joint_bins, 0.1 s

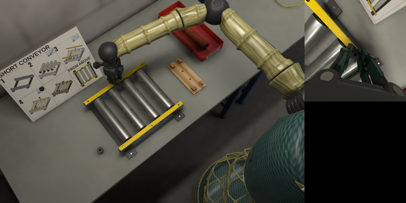R joints 95 36 80 82 95 83 43, 874 -181 111, 1 0 -100, 4 -100 0, 25. Torso joints 634. Base. Camera 457 398 1371, 15 -38 -91, -94 -35 -1

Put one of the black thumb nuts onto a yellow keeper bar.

129 128 127 128 129 127 167 0 128 128 128 128
